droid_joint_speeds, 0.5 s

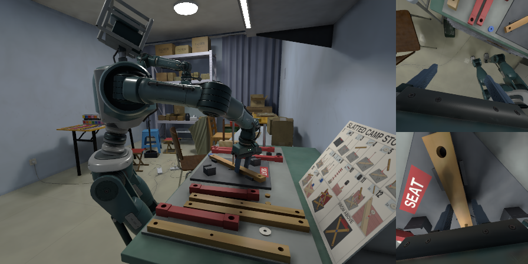R joints 81 44 -105 84 98 -63 -67, 495 -218 42, -5 20 -98, -97 -23 0, 43. L joints -18 134 28 114 -51 76 12, 379 279 336, 0 0 -100, -43 -90 0, 110. Torso joints 423. Base. Camera 81 -935 375, 28 94 -19, 96 -29 -3

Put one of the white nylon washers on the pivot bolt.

[0.10, 0.04, -0.02, 0.07, 0.04, -0.05, 0.03, 0.61, 0.00, 0.00, 0.00, 0.00, 0.00, 0.00, 0.00, 0.00, 0.000, 0.000, 0.000, 0.000]
